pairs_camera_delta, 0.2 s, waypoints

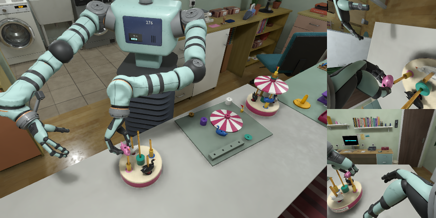R -326 108 647, 66 39 64, 30 64 -71, 81, tips 13 -10 103, 18 89 104, 3 90 105. L -136 134 663, 45 82 35, 77 -56 31, 20, tips 12 -21 104, 20 -54 105, 5 -52 105. Base. Camera 711, 2 -76 -65

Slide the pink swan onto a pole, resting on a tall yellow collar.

R: position x=+1 y=+0 z=+0 rotation rx=+0.0 ry=-0.1 rz=+0.1 thumb thumb_x=+0 thumb_y=+0 thumb_z=+0 index index_x=+0 index_y=+0 index_z=+0 middle middle_x=+0 middle_y=+0 middle_z=+0 | L: position x=+2 y=+0 z=+0 grip=-15 thumb thumb_x=+1 thumb_y=-6 thumb_z=-1 index index_x=+0 index_y=+4 index_z=-1 middle middle_x=+0 middle_y=+3 middle_z=-1 | base forward=+0 left=+0 turn_left=+0.0
